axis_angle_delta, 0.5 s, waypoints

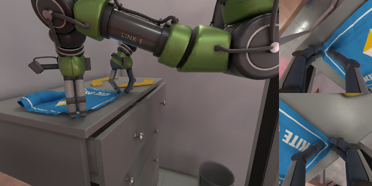R 435 62 198, 0 1 -100, -61 -79 -1, 17, tips 0 -17 145, 12 17 146, -12 17 146. L 402 310 198, 0 0 -100, 79 -62 0, 15, tips 0 17 145, 12 -15 147, -12 -15 147. Base. Camera 90 542 328, 47 -85 -24, -88 -48 -2

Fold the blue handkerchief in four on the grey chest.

right position: 0.2 0.3 -0.3; rotation: -0.75 0.66 -0.03 0.3; gripper: 0.1; thumb: 0.0 0.8 0.0; index: 0.0 -0.8 0.0; middle: 0.0 -0.9 0.0
left position: 0.4 -0.3 -0.3; rotation: -0.42 0.44 0.79 0.1; gripper: 0.0; thumb: 0.0 -0.7 0.0; index: 0.0 0.9 0.0; middle: 0.0 0.9 0.0
base: 0.0 0.0 0.0
